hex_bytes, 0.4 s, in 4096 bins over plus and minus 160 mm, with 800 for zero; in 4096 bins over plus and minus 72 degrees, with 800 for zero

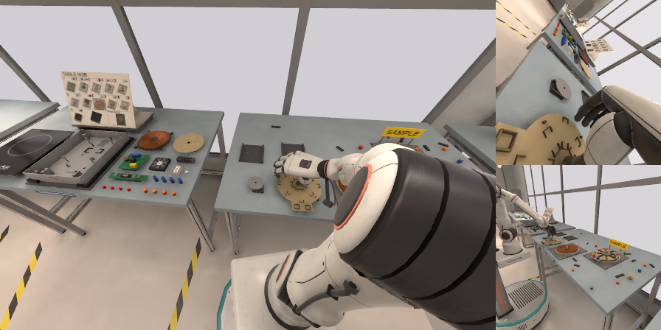R 185 588 467, -1 92 39, -88 -19 43, 73, tips 18 19 176, 30 113 178, 5 113 178, -18 114 172, -39 116 155. Base. Head -8 47. Camera 631, 0 73 68, 100 0 0

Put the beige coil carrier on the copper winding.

83486980A8008008007B783B806807800800800800800800800800800800800800800800800800800
